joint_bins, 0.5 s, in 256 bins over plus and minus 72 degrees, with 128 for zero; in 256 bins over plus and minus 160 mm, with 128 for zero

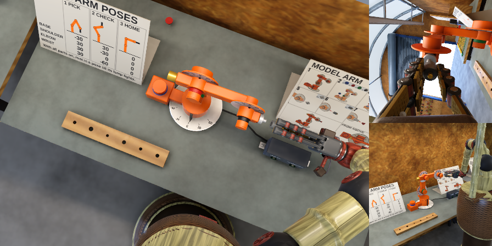R joints 36 63 23 72 58 113 -80, 533 -93 296, -3 99 17, 16 17 -97, 22. Torso joints 410. Base. Camera 264 101 1417, 16 6 -99, 37 -93 0

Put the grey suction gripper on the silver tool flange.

126 124 130 132 129 125 127 24 128 128 128 128
